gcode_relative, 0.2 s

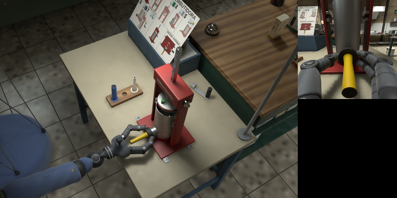R 907 -236 68, 86 50 0, 50 -86 -8, 49, tips 0 -36 176, 15 36 178, -15 36 178. Base. Camera 847 -966 1387, 5 58 -81, 100 0 5

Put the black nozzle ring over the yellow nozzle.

G91 G1 X0.3 Y-0.1 Z0.4 A0.4 B0.1 C-0.1 S34.6
M100 (thumb) 0.0 -11.3 3.7
M100 (index) 0.0 8.5 2.0
M100 (middle) 0.0 7.5 2.0
